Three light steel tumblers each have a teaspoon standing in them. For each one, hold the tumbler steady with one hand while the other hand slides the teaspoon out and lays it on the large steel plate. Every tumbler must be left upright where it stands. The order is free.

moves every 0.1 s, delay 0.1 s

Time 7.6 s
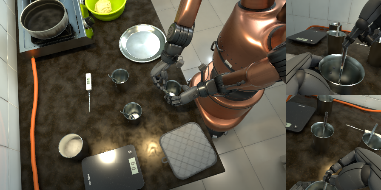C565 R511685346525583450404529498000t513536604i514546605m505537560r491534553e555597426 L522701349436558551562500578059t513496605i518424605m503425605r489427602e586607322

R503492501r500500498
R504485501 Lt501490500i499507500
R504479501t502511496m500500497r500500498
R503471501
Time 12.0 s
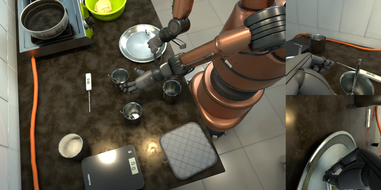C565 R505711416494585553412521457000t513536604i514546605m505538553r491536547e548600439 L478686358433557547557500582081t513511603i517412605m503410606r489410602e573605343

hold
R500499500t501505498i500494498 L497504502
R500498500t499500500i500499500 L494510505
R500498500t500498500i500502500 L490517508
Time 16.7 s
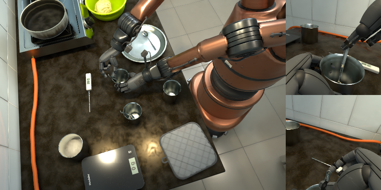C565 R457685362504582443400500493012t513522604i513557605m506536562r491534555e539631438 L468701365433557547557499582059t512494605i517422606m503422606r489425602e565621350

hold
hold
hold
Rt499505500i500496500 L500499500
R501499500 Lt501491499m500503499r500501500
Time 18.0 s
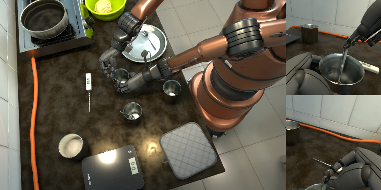C565 R457685362504582443400500493000t513533605i514547606m506536562r491534555e539630439 L468701365433557547557499582058t513494604i517423605m503424605r489426602e565621350

Rt500503499i500497499
Rt501507497i501493497m500500498r500500499
R501500501t501511495i502488495m500500497r500500497
R503499501t501513495i502491496
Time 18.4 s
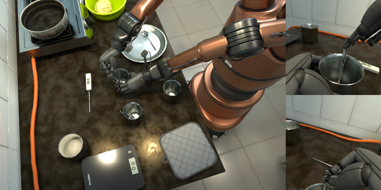C565 R457685362504582443400500493000t513533605i514543605m506536561r491534554e539630439 L468701365433557547557499582058t513494604i517423605m503424605r489426602e565621350

R506497502i501493496m500500497
R510494503t501510496i501497497m500500497r500500498
R514490504t501509497i501497498r500500498
R516484504t501506497i501495497m500500497r500500498e506467507
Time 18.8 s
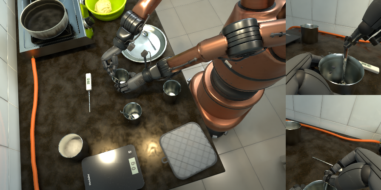C565 R461682364504582442400500493000t512536604i514545605m506536557r491534551e539623442 L468700365433557547557499582058t513494604i517423605m503424605r489426602e565621350

R515477504t502505498i501493497r500500498
R512468503t502506498m500500497r500501498
R509462502
R506459501t502508498m500501498r500501498
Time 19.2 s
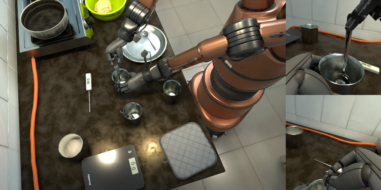C565 R466672365504582442400500493000t512534604i514545605m506536555r491534549e542612444 L468700365433557547557499582058t513494604i517423605m503424605r489426602e565621350

R504459501t502508497
R502469501m500501499r500501498
R501480501t502508497i501492497
R501490500r500501499
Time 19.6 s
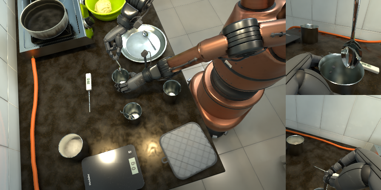C565 R467657365504582443400500493000t512535604i514545605m506538553r491536547e544604448 L468700365433557547557499582058t513494604i517423605m503424605r489426602e565621350

Rt502509497
hold
Ri501491497
R501500501 Lt501491500i500504500m500503500
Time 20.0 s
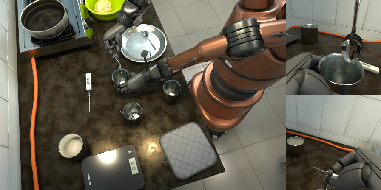C565 R467656365504582443400500493000t512535604i514545605m506538553r491536547e545604448 L468700365433557547557499582058t513494604i517423605m503424605r489426602e565621350

R503500505503499501500 Lt500497500i500501500m500501500
R507499510506497501500t503510496i502490496 Lt500501500i500499500m500499500r500499500
R513500515511496501500e507485506 Lt500503500i500497500m500497500r500496500
R517500521515494501500e510480507 Lt500505500i500495500m500495500r500494500
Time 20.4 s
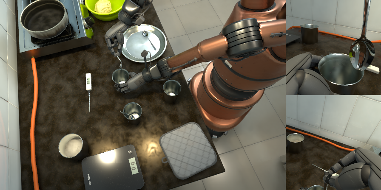C565 R469656368505585448400500490000t512535604i514545605m506538553r491536547e545602449 L468700365433557547557499582061t513495604i517421605m503423605r489426602e565621350

R520501523516493501500 Lt500517498i500491500m500487500r500486500
R521502524517493501500 L501498500t500515499i500493500m500489500r500487500
R520503525517493502500 L502493499t500510499i500494499m500493500
R520504524517493502500 L504486497
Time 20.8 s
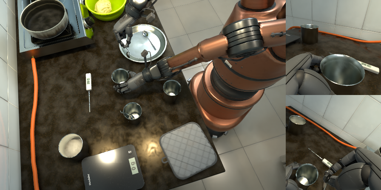C565 R477657379507595470402501481000t513535604i514545605m506538553r491536547e549594452 L469700365433557547557499582081t513510603i518412605m503411605r489412603e565620350

R520505524517493501500 L507475495500501500500
R520506524517493501500 L510466491
R520508524517494501500 L514463484501502501500
R520510523518493502500 L517466476501502502500
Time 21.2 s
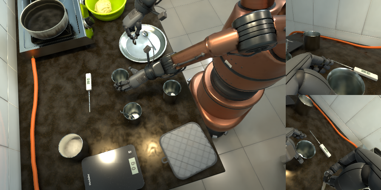C565 R487661392505600499405505470000t513535604i514545605m506538553r491536547e555586455 L473686361433557548558499581081t513511603i518411604m503410605r489410603e571608345

R519512522518493502500 L519475467501503502500
R518515522517493501500 L519484462501504501500
R517519523517494501500 L519492459502504501500
R517524523517494501500 L519497458502503502500
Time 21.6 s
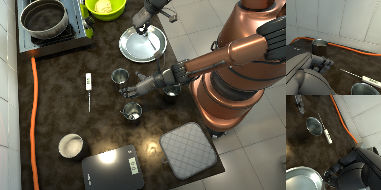C565 R493666401502598521407510463000t513535604i514545605m506538553r491536547e558583455 L480679348434555551561500579081t513511603i518411604m503410605r489410603e579602335

R515533520516493501500 L519501457501503502500
R512541518515494501500 L518504457501504502500
R506546512512496501500 L515507458502504502500
R501546506508497501500 L514511460502503501500
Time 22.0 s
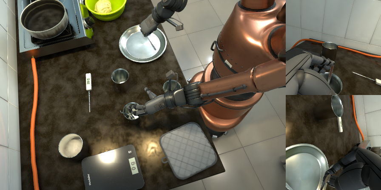C565 R499681410497590543411517458000t513535604i514545605m506538553r491536547e556584452 L488680330435552556565500576081t513511603i518411604m503410605r489410603e590606318

R498544504505498501500 L510514466501502501500
R498539503504498501500 L505515475500502501500
R498534502503498500500 L501514485e505520490
R498529502502499500500 L499511493e501513496
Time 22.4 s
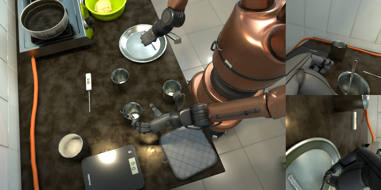C565 R498701412495586551412520457000t513535604i514545605m506538553r491536547e549597443 L491686316436550558567500574081t513511603i518411604m503410605r489410603e599618306

R498524502502500500500 Le498507499
R499519502502499501500
R500512501 L500499500
R500508500
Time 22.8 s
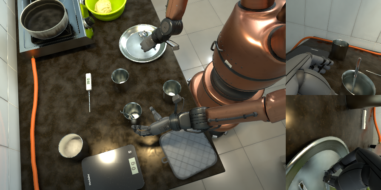C565 R497709413494585553412520456000t513535604i514545605m506538553r491536547e546603441 L491688316436550558567500574081t513511603i518411604m503410605r489410603e599620306

R500504500
hold
hold
hold
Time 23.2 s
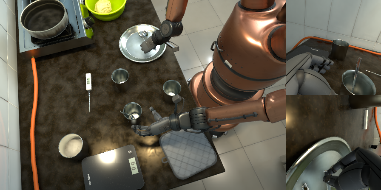C565 R497711413493585553412520456000t513535604i514545605m506538553r491536547e546604440 L491688316436550558567500574081t513511603i518411604m503410605r489410603e599620306

R500499500t502505498i501495498 L496506505
R500498500t500499500i500499500 L491512510
R500498500t500498500i500502500 L486518514501500500500
R500497500t500496500i499504500 L484521515
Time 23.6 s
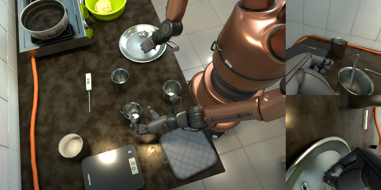C565 R497710413493585553412520456000t513534604i514546605m506538553r491536547e546604440 L488691318436550558567500574081t513511603i518411604m503410605r489410603e596622307

R500493499498501500500t500490500i499510500m500500502r500499502 L486520515
R499487497495502500500t500489500i499510500m500499504r500498505 L489515512
R498478494491503500500i499507500r500498506 L493510508
R497471491488504500500m500499506r500498505 L496506505
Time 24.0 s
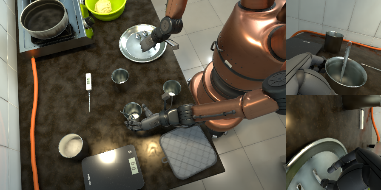C565 R497705411495588546411517457010t513523604i513556605m506537556r491534551e547600443 L482699324436550559568500574081t513511603i518411604m503410605r489410603e589630311

R495466487485505500500m500500505r500500504 L498503502
R494466484483505500500t500500501m500500502r500500503
R493469480482506500500m500500502
R492473477482506499500m500500502
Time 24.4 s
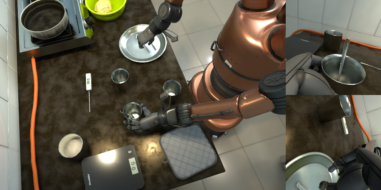C565 R495693405497596527409509460012t512522604i513557605m506536560r491534555e550593448 L482700325436550559567500574081t513511603i518411604m503410605r489410603e588631312

R490477474482506500500
R490481473482506500500
R490484471482505500500
R490486469482505500500
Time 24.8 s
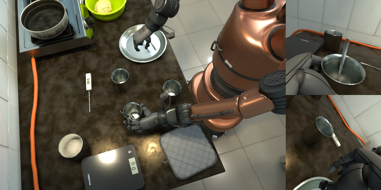C565 R490683391499600497405499468012t513522605i513557605m506536562r491534555e551592451 L482700325436550559567500574081t513511603i518411604m503410605r489410603e588631312

R489489468482506500500
R489491467482506500500
R488492466482506500500
R488493465482506501500
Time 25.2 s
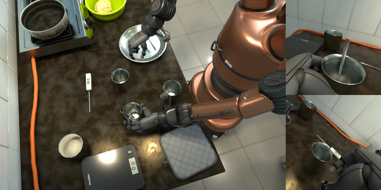C565 R486679375499596471403492478011t513522605i513557605m506536562r491534555e548596449 L482700325436550559567500574081t513511603i518411604m503410605r489410603e588631312

R488495464482506501500
R488496463482506500500
R487497463482506500500e486533495
R487498461481506501500
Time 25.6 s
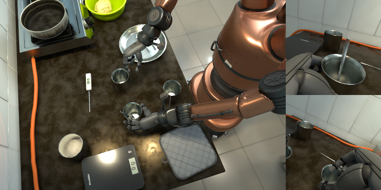C565 R480676359495585448401488489011t513522605i513557605m506536562r491534555e544607445 L482700324436550559567500574081t513511603i518411604m503410605r489410603e588631312

R487500461481506501500
R488500460482505500500
R488500464484505500500
R490501468486505501500
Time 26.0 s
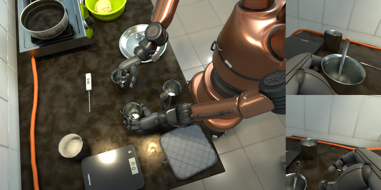C565 R476676343491571430401487499011t513522605i513557605m506536562r491534555e540619440 L482700325436550559567500574081t513511603i518411604m503410605r489410603e588631312

R493501477489504501500
R496501485493502500500
R498500493496501500500
hold
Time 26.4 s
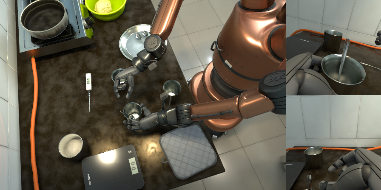C565 R473676334488560421401487506011t513522605i513557605m506536562r491534555e540631433 L482700325436550559567500574081t513511603i518411604m503410605r489410603e588631312

hold
hold
R500504494 Lt500495501i500505501m500506500r500506500
R499508488 Lt500488501i500512501m500512500r500512500
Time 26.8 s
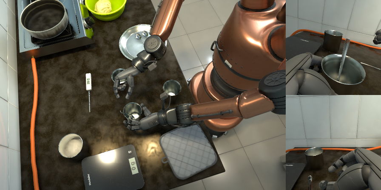C565 R472677333488560421401487506011t513522605i513557605m506536562r491534555e541632432 L482700325436550559567500574081t513510603i517412604m503411605r489411603e588631312

R498513483 Lt500484501i500513501
R498515481 Lt500487500i500512500m500512500r500510499
R498513482500500501500 Lt500499500i500499500m500499500r500505500
R499510486 Lt500495501i500503501m500501500r500505500
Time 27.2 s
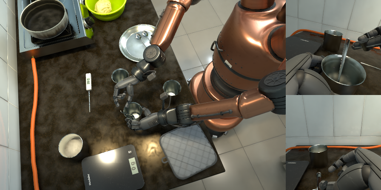C565 R471683325488560421401487506011t513522605i513557605m506536562r491534555e545639422 L482700325436550559567499574062t513498604i517423605m503424605r489424602e588631312

R499507491 Lt500490501i500505501m500501500
R499503494 Lt500488500i500507500
R500501497 Li500507500m500503500
hold
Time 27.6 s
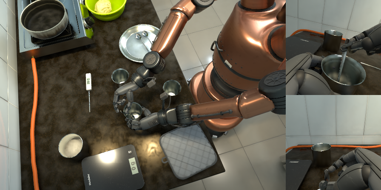C565 R471685322487560421401487506011t513522605i513557605m506536562r491534555e547641417 L482700325436550559567500574060t513496605i518423606m503423605r489426602e588631312

Li500507500r500502500
hold
Rt500506500i500496500
R501499500
Rt500506500i500496500
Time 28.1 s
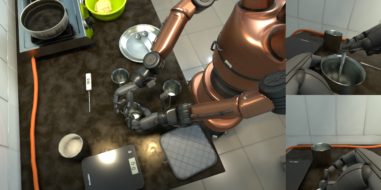C565 R471685322487560421401487506007t513526605i513554605m506536562r491534555e547642417 L482700324436550559567500574060t512496605i518424605m503424605r489427602e588631312

R501499500t500506499i500495500
Rt500506499i500495500
Rt500505500i500495500
Rt500504500i501495500
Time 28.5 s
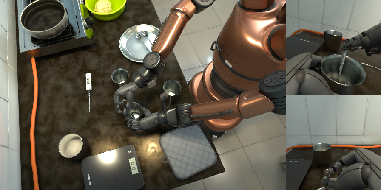C565 R472685322487560421401487506000t513532604i513549605m506536562r491534555e547641417 L482700325436550559567500574060t512496605i518424605m503424605r489427602e588631312

Rt500503500i501495500
Rt500499500i501494500
Rt500504498i500496498
Rt501509497i501493497m500500498r500500498
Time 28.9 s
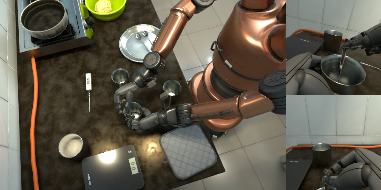C565 R472685322487560421401487506000t513532605i514546606m506536562r491534555e547641417 L482700325436550559567500574060t512496605i518424605m503424605r489427602e588631312

Rt501514495i501491496m500500497
Ri502491496r500500497
Rt501511496i502490496m500500497
R503499501m500500497r500500498
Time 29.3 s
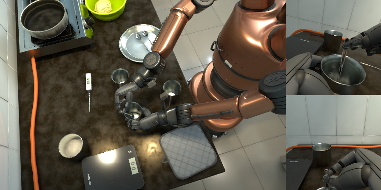C565 R472685322487560421401487506000t513535604i514546605m506536559r491534552e547641417 L482700325436550559567499574060t513496605i518424605m503424605r489427602e588631312

R506497502r500500498
R510494503t500510496m500500497r500500498
R514491503
R517485504m500500497r500501498
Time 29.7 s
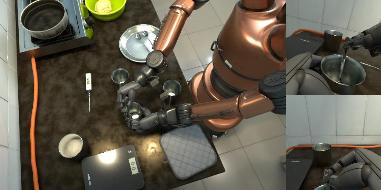C565 R475684323487560421401487506000t513535604i514546605m506537556r491534550e545639420 L482700325436550559567500574060t513496605i518424605m503424605r489427602e588631312

R517477505e492481518
R513468504e495477515 Lt501490500
R509461502t502509497m500501499r500501498
R506458501
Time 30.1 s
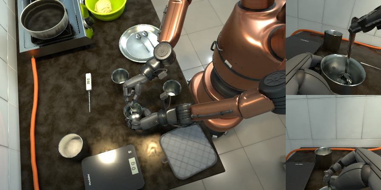C565 R481673325487560421401486506000t512535604i514546605m506537554r491535549e542631428 L482700325436550559567500574060t513496605i518424605m503424605r489427602e588631312

R504459501
R502468501
R502480500t503510496r500501499
R501490500
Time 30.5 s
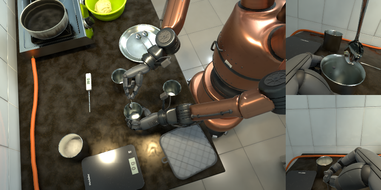C565 R482658325487560421401486506000t512535604i514545605m506538553r491536547e544619429 L482700325436550559567500574060t513496605i518424605m503424605r489427602e588631312

hold
hold
hold
R502500508504499500500 Lt500495500i500503500m500501500r500501500
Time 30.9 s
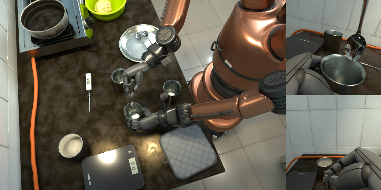C565 R482656325487560421401487506000t513535604i514545605m506538553r491537546e544617430 L482700325436550559567500574060t513496605i518424605m503424605r489427602e588631312

R503499518507497499500 Lt501500500i500501500m500501500r500501500
R505499530511495499500 Lt500502500i500498500m500498500r500498500
R506500538515494499500e502474526 Lt500504500i500496500m500495500r500495500
R508500542518493499500 Lt500510500i500490500m500488500r500486500
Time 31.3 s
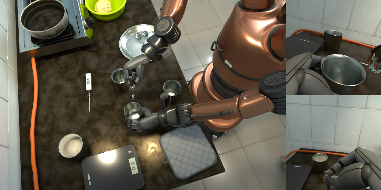C565 R484656335491570429401487499000t513535604i514545605m506538553r491537546e544611435 L482700325436550559567500574063t513498604i518422605m503423605r489426602e588631312

R508501543518492499500 L501499500t500513499m500488500r500486500
R508502544518492499500 L503496498t500509498i500493499
R508504544518493498500 L506491495t500504499i500497499r500495499
R508504543519493498500 L510483491
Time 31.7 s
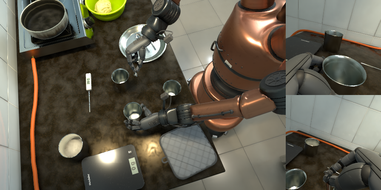C565 R487658356500587451402491484000t513535604i514545605m506538553r491537546e547598448 L483699324436550559567500574081t513510603i518413605m503411606r489411602e589629311

R507505542518493499500 L514477487
R508506542518492499500 L518472484
R507508543518492499500t504510496m500500499 L519470483
R507510542518493499500 L519470484
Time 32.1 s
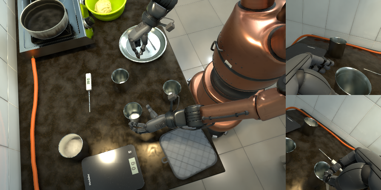C565 R490661375505597477404498472000t513535604i514545605m506538553r491537546e550593457 L490688317436550558567500574081t513510603i518413605m503410606r489410602e598620307

R506513541518493499500 L517473485
R506517540519493498500 L514477487
R505521541519493498500 L512481489e517490494
R504528538517493499500 L508487493e512493496
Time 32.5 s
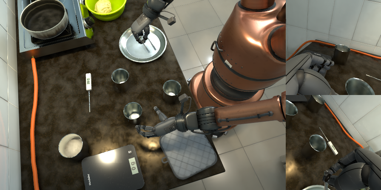C565 R492667392507600501407507464000t514535604i514545605m506538552r491537546e551592462 L496678312436550558567500574081t513510603i518413605m503410606r489410602e605614304

R502536535516493499500e493511506 L505492496e507497498
R499544526513494499500 L502496498e503499499
R496548517510496499500 Le501500500
R496546510507498500500 L500499500
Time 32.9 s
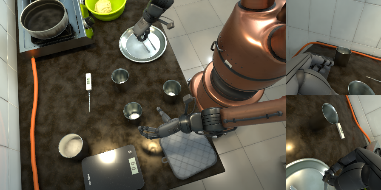C565 R493684406507597522411516458000t514535604i514545605m506538552r491537546e548596464 L498676310436550558567500574081t513510603i518413605m503410606r489410602e608612303

R496542507505498500500
R496536505503498500500
R496531504503499500500
R497525503503499500500
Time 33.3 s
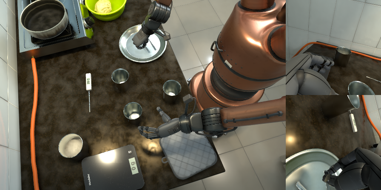C565 R490701409507595529412520457000t514535604i514545605m506538552r491537546e543606460 L498675310436550559567500574081t513510603i518413605m503410606r489410602e608612303

R498520503
R499514502501500500500
R500509502
R500504501
